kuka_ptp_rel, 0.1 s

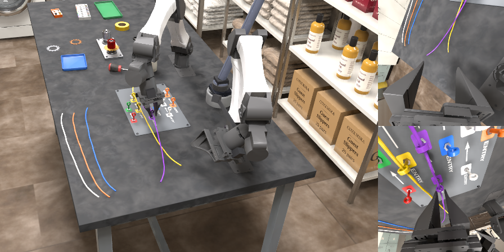R joints 56 37 76 58 73 -31, 278 74 33, -15 30 -94, -99 0 16, 16. L joints -77 -19 137 75 51 22, 199 367 113, 58 -31 -75, -81 -32 -49, 75. Camera 593 1332 940, -27 -76 -59, -95 30 6

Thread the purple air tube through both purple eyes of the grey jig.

R: GRIP(20.4)
